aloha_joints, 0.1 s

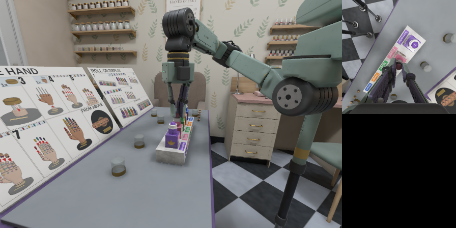R joints 60 110 -69 123 -62 96 123, 581 46 135, 0 0 -100, 81 58 0, 13. Torso joints 556. Base. Camera 497 505 263, 21 -94 -28, -97 -22 1
[1.051, 1.921, -1.201, 2.151, -1.074, 1.669, 2.142, 0.11, 0.556, 0.000, 0.000, 0.000]

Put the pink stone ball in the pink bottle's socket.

[1.051, 1.919, -1.205, 2.153, -1.076, 1.666, 2.142, 0.00, 0.556, 0.000, 0.000, 0.000]
